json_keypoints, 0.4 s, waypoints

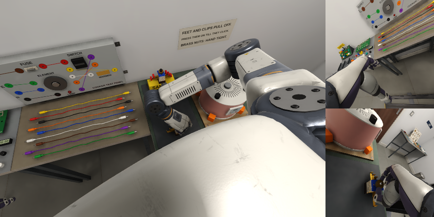R 302 -259 852, -1 0 -100, -74 -67 0, 10, tips 17 29 106, 18 65 107, 6 44 72, -10 40 65, -21 40 58. L 319 380 932, 0 0 -100, -100 0 0, 96, tips 15 12 123, 21 -106 124, 4 -106 125, -13 -107 122, -28 -104 102. Base. Head -34 60. Camera 105 -37 1524, 41 -28 -87, -56 -83 0
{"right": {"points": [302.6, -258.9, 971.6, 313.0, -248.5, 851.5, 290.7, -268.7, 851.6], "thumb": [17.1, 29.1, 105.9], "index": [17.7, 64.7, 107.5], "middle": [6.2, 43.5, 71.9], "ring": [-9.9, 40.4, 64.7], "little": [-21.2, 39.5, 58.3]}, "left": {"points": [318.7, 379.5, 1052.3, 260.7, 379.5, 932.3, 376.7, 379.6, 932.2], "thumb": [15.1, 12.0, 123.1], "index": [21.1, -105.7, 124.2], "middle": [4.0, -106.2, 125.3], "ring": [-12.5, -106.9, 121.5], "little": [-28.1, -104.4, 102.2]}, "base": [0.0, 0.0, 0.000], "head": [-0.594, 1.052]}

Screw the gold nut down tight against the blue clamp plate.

{"right": {"points": [303.3, -258.9, 971.2, 312.6, -255.0, 851.2, 293.5, -261.0, 851.2], "thumb": [19.1, 43.1, 99.9], "index": [20.7, 48.6, 100.5], "middle": [6.2, 43.5, 68.1], "ring": [-9.9, 40.4, 60.7], "little": [-20.3, 40.0, 55.5]}, "left": {"points": [319.1, 379.6, 1051.9, 261.0, 379.6, 932.0, 377.0, 379.7, 931.9]}, "base": [0.1, 0.2, 0.000], "head": [-0.596, 1.050]}
